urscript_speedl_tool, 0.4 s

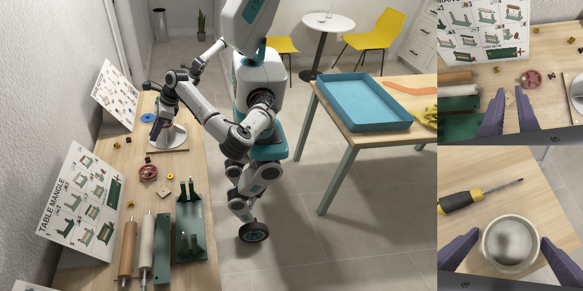R -204 964 1486, -35 92 17, 43 0 90, 116. L -247 680 759, -43 90 -8, -18 1 98, 19. Base. Camera 1791, 1 69 72, 100 -1 0

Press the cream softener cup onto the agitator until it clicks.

speedl(in_tool([-0.001, 0.000, 0.001, 0.00, 0.00, 0.00]), a=5) # right
rq_move(104) # right
speedl(in_tool([0.000, 0.000, 0.000, 0.00, 0.00, 0.00]), a=5) # left
rq_move(216) # left
set_base([0.000, 0.000, 0.000])
